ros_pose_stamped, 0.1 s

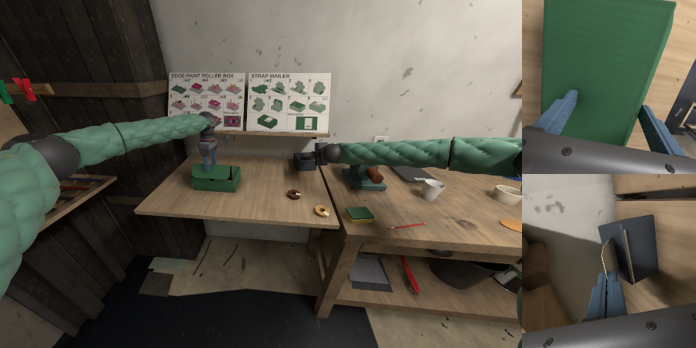R 968 -419 136, 90 -3 -44, -44 2 -90, 0. L 939 125 126, -15 4 -99, -96 24 16, 82. Base. Head -8 31. Camera 155 -16 541, 84 -12 -52, -14 -99 0
right_pose: {position: {x: 0.9684, y: -0.4191, z: 0.1358}, orientation: {x: -0.588, y: 0.611, z: -0.380, w: 0.369}}
right_gripper: {position: 0.0001}
left_pose: {position: {x: 0.9393, y: 0.1253, z: 0.1263}, orientation: {x: 0.612, y: -0.787, z: -0.063, w: 0.047}}
left_gripper: {position: 0.0824}
base: {forward: 0.0000, left: 0.0000, turn_left: 0.000}
head: {pan: -0.141, tilt: 0.540}

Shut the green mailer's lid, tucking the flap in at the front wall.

right_pose: {position: {x: 0.9684, y: -0.4189, z: 0.1360}, orientation: {x: -0.588, y: 0.611, z: -0.381, w: 0.369}}
right_gripper: {position: 0.0015}
left_pose: {position: {x: 0.9409, y: 0.1253, z: 0.1253}, orientation: {x: 0.612, y: -0.788, z: -0.053, w: 0.042}}
left_gripper: {position: 0.0803}
base: {forward: -0.0001, left: 0.0001, turn_left: 0.000}
head: {pan: -0.138, tilt: 0.540}
